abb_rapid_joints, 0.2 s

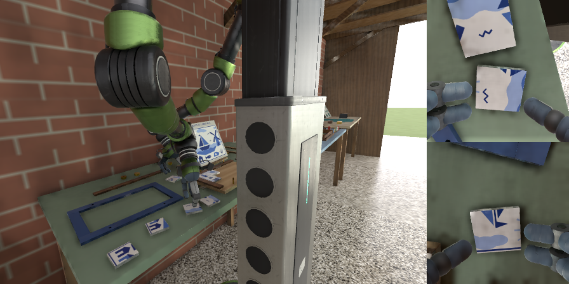R joints -24 19 45 6 -104 9, 426 -56 27, 0 0 -100, 97 25 0, 49, tips 0 -33 129, 12 33 131, -12 33 131. L joints -53 -16 86 16 -107 25, 162 63 27, 0 0 -100, -88 47 0, 48, tips 0 33 130, 12 -32 131, -12 -32 131. Torso joints 831. Base. Camera -294 455 358, 65 -73 -21, -75 -66 -3
T_ROB_R: MoveAbsJ [-23.9,19.2,45.4,6.1,-104.0,8.6], vmax, fine, tool0;
T_ROB_R: g_MoveTo 48.7;
T_ROB_R: Set_thumb [0.0,-33.1,129.0];
T_ROB_R: Set_index [11.5,32.7,130.7];
T_ROB_R: Set_middle [-11.5,32.6,130.7];
T_ROB_L: MoveAbsJ [-53.2,-16.4,86.3,16.4,-106.6,24.6], vmax, fine, tool0;
T_ROB_L: g_MoveTo 48.2;
T_ROB_L: Set_thumb [0.0,33.1,129.5];
T_ROB_L: Set_index [11.5,-32.2,130.5];
T_ROB_L: Set_middle [-11.5,-32.2,130.5];
Set_torso [831.5];
Set_base [0.0,0.0,0.0];

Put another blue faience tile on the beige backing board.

T_ROB_R: MoveAbsJ [-23.8,19.7,43.8,6.0,-103.0,8.5], vmax, fine, tool0;
T_ROB_R: g_MoveTo 48.0;
T_ROB_R: Set_thumb [0.0,-33.3,129.0];
T_ROB_R: Set_index [11.5,33.0,131.4];
T_ROB_R: Set_middle [-11.5,32.9,131.4];
T_ROB_L: MoveAbsJ [-53.1,-16.2,85.5,16.3,-106.0,24.3], vmax, fine, tool0;
T_ROB_L: g_MoveTo 48.5;
T_ROB_L: Set_thumb [0.0,32.7,129.5];
T_ROB_L: Set_index [11.5,-32.5,130.4];
T_ROB_L: Set_middle [-11.5,-32.5,130.4];
